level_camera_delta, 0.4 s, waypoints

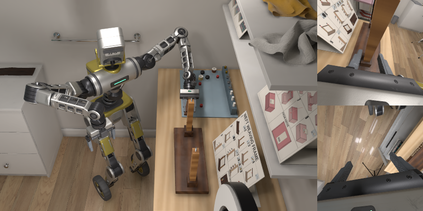R -267 1149 975, 0 100 0, 79 0 61, 110. L 177 1254 1306, -2 50 -87, -100 0 2, 46. Base. Camera 1437, 0 68 73, 100 0 0

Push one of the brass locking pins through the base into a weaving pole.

R500500500 L567500627508452510500 B500500500
